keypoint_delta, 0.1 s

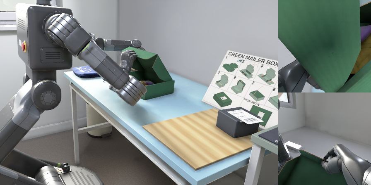R -21 278 1375, 52 -16 84, -14 -98 -10, 0, tips 15 45 122, 16 57 125, 7 45 64, -10 43 56, -22 42 51. L 110 431 1518, 44 90 -2, -48 25 84, 68, tips 17 8 123, 15 -105 124, 7 -44 75, -10 -40 66, -22 -39 59. Base. Camera 1253, 1 34 94, 100 -4 0

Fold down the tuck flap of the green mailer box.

R509506503495497503493489501t503521489i505474487m500500500r500499500l501499500 L497503496499501505501500496t499502500i507497500m500500500r500500500l501500499 B500500500
